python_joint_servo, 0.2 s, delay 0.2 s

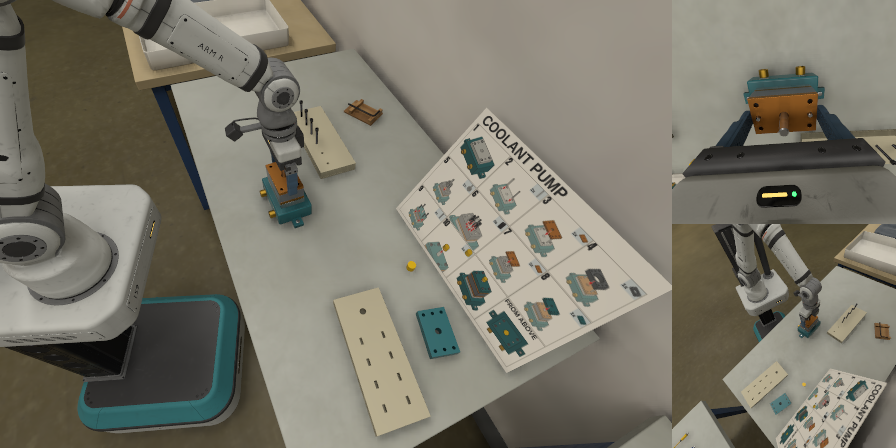R joints -23 20 115 0 45 2, 484 176 101, 0 0 -100, -36 93 0, 92. Torso joints 485. Base. Camera 526 -362 693, 9 56 -83, 100 -8 5
arm.servo_j([-0.395, 0.343, 2.012, -0.002, 0.784, 0.034])
arm.gripper.move(0.092)
torso.move(0.485)
base.move(0.000, 0.000, 0.000)

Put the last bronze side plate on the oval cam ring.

arm.servo_j([-0.395, 0.344, 2.012, -0.002, 0.784, 0.033])
arm.gripper.move(0.102)
